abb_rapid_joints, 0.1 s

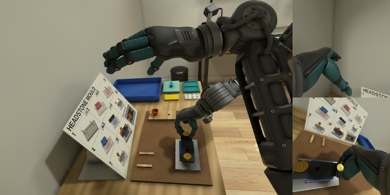R joints 8 31 -42 116 -8 -89 74, 445 -181 900, 0 0 -100, 88 -47 0, 24, tips 15 26 124, 24 65 126, 7 66 125, -10 43 56. L joints 37 5 -48 121 -41 -95 81, 559 30 1296, 81 -15 -57, -52 -64 -57, 96, tips 15 12 123, 21 -106 124, 4 -106 125, -13 -107 122. Torso joints 559. Camera 465 371 1435, 18 -83 -53, -98 -14 -13
T_ROB_R: MoveAbsJ [7.5,31.3,-41.8,115.8,-7.5,-88.5,74.1], vmax, fine, tool0;
T_ROB_R: g_MoveTo 24.2;
T_ROB_R: Set_thumb [15.5,26.3,124.4];
T_ROB_R: Set_index [24.1,65.2,125.6];
T_ROB_R: Set_middle [6.5,65.8,125.3];
T_ROB_R: Set_ring [-10.3,42.7,55.7];
T_ROB_L: MoveAbsJ [36.9,4.5,-47.7,120.6,-41.0,-94.5,81.3], vmax, fine, tool0;
T_ROB_L: g_MoveTo 96.0;
T_ROB_L: Set_thumb [15.0,12.0,123.1];
T_ROB_L: Set_index [21.1,-105.7,124.2];
T_ROB_L: Set_middle [4.0,-106.2,125.3];
T_ROB_L: Set_ring [-12.6,-106.9,121.5];
Set_torso [559.0];

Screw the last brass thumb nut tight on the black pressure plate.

T_ROB_R: MoveAbsJ [8.0,39.5,-42.7,118.2,1.6,-75.5,62.2], vmax, fine, tool0;
T_ROB_R: g_MoveTo 31.2;
T_ROB_R: Set_thumb [15.4,23.1,124.4];
T_ROB_R: Set_index [24.2,68.3,125.9];
T_ROB_R: Set_middle [6.5,69.0,125.4];
T_ROB_R: Set_ring [-10.3,42.6,55.7];
T_ROB_L: MoveAbsJ [37.0,4.5,-47.7,120.5,-41.1,-94.6,81.3], vmax, fine, tool0;
